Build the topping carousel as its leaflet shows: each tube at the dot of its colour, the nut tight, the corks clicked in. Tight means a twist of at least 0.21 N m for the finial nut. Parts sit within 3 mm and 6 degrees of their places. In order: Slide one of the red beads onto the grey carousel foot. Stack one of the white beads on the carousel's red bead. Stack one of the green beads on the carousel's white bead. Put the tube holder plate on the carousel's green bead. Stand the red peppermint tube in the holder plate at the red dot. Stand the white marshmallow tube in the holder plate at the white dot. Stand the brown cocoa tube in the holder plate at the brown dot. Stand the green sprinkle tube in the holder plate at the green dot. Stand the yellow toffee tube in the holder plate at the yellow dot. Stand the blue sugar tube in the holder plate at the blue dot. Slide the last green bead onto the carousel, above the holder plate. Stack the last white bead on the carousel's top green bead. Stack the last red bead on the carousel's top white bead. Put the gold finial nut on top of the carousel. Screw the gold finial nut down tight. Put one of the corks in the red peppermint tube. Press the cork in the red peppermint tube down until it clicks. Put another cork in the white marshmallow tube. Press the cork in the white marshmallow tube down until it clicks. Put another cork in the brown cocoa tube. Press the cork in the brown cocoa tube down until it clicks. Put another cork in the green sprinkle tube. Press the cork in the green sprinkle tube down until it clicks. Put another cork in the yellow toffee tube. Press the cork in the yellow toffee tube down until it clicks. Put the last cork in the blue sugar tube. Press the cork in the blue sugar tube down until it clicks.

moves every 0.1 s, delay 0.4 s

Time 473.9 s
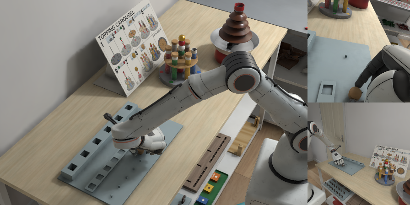C541 R489811543481595524578500563012t521544677i521592678m509562605r486557594l470556584e565696511

R501497501m500500495r500500496l501501496
R501488501i501494499m500500495r500500496l501501496
R501477501r500500496
R504468506m500500496r499501496l500501497
R507464513m500500496r499501496l500501497
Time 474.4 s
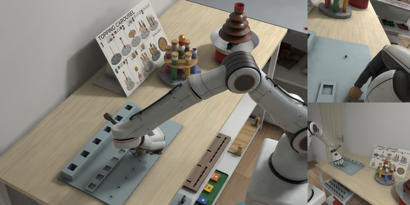C541 R489811543481595524578500563011t522544676i522590678m509562601r486557590l470556581e565696511

R512462523500501500500
R516464530500502500500i500493498m500500496r500501496l500501497
R519467537
R521471539501502500500m500501496r500502498l500501498
R522475542501502500500
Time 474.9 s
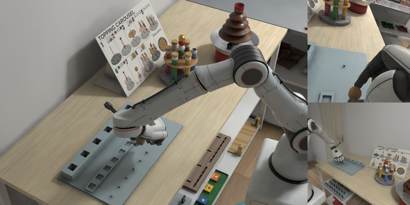C541 R491797547480595524577500563011t522544676i522590678m510562594r486558584l470558576e573688513

R522479543501502500500r499502499
R523482545501503499500
R524485545501503499500
R524487546
R525489547501502500500
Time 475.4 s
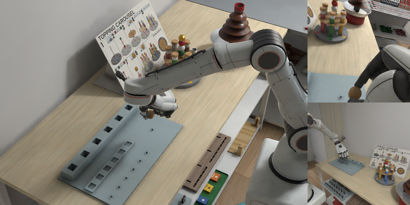C541 R501781568480595524579501561012t522544676i522589678m510563589r486559580l469559573e586681520

R524490546501503500500
R524491546501503499500
R524491547
R524492546501502500500
R524493546501503500500
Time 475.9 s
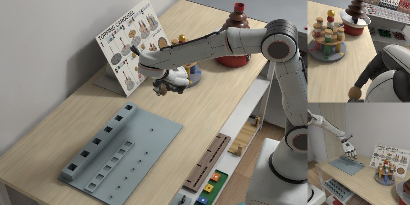C541 R514774592481595525581501558012t522544676i522589678m510563589r485560580l469559573e594677526

R524493547502503500500
R524494547
R524495546501502500500
R524496546501503500500
R524498546
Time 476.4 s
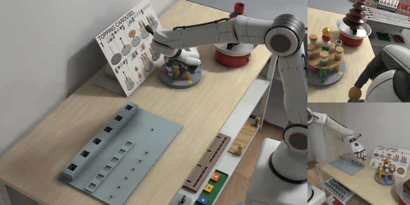C541 R527769618483595525584501555012t522544676i522589678m510563589r485560580l469559573e598677532

R524500547501502500500
R523502547501503500500
R521505543
R518509538501502499500
R514512527
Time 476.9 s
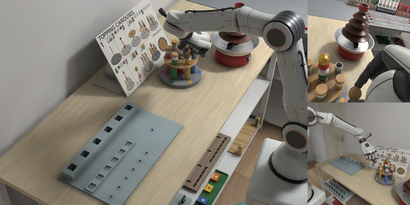C541 R540768644483595526586501552012t522544676i522589678m510563589r485560580l469559573e598679541

R507512515
R503507506
hold
hold
hold
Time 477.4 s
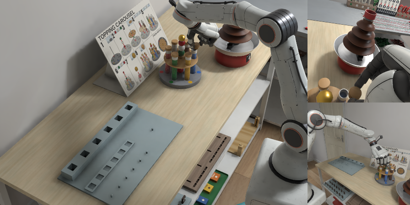C541 R549772663485595526587500549012t522544676i522589678m510563589r485560580l469559573e596684551

hold
hold
R500498498
hold
hold
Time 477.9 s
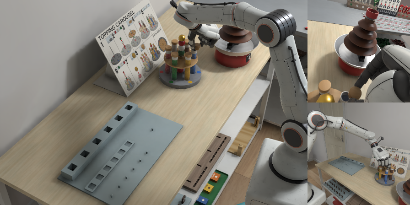C541 R550773665485595527587500549012t522544676i522589678m510563589r485560580l469559573e596684551

hold
R498501503t500510497i502490497
R495503507t500511497i502489497
R495504508t500512497i502488497r500501499
R496504506
R498503503
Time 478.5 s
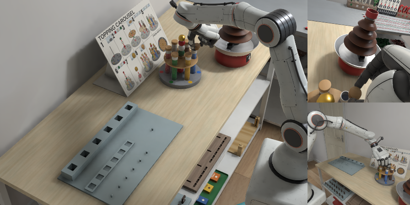C541 R549773664485595527587500549012t522544676i522589678m510563589r485560580l469559573e596684552

R500504500
R501504499
R501504499
R501504499
R501503499
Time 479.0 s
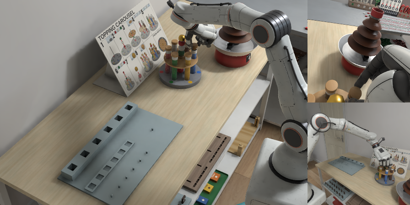C541 R547776668485595527587500549011t521544676i522589678m510563589r486561579l469559572e593687555

hold
hold
R501499499
hold
Rt501509498i501491498
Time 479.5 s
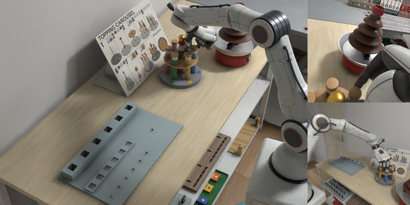C541 R547778668485595527587500549011t521544676i522589678m510563589r486561579l469559572e593687555

Rt500503499i500497499
Rt500499500i500501500
Rt500499500i500501500
Rt500498500i500502500
Rt500498500i500502500
Rt500498500
Ri500501500m500500503r500499502l500499502
Rt501499500i500501500m499498510r500497509l500499505
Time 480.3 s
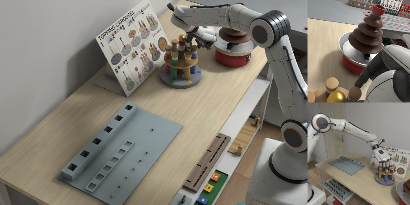C541 R547778668485595527587500549014t520542676i522592678m510563589r486561579l469559572e593687555

Rm499500508r500499507l501498505
Rt501499501m500500504r500499504l501498507
Rm500500503r500500503
R500497499t500499500m500500503l500500502
R500492499m500500503r500500503l501500502
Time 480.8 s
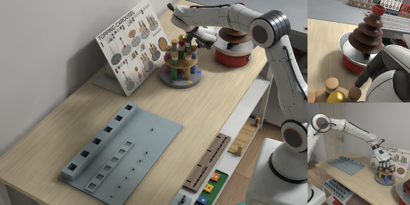C541 R547778668485595527587500549017t521540676i522594678m509562597r486558587l469558577e593687555

R501487499m500500503r500500503l501500502
R501485499m500500503r500500503
R501486500i499500500m500500503r500499502l500499502
Rm499500503r500499502
R501497499
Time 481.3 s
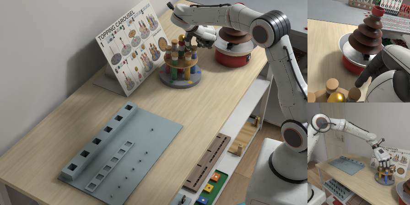C541 R547775668485595527587500549018t521539676i522594678m509562601r486558591l470556583e594687554

Rm500500502l501500500
hold
Rt500502500i500496499
Rt500504500i500493499
Rt500504500i500494500
Rt500504500i500496500
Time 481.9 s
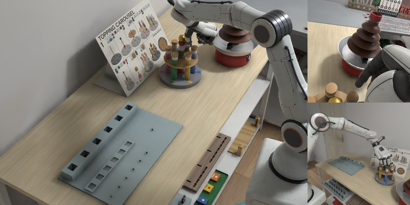C541 R547772668485595527587500549018t521539676i521595678m509561605r486557594l470555585e594686554

Rt500503500i501496500
Rt500503500i501495500
Rt500504500
Rt500504500i500496500
Rt500504500i500495500
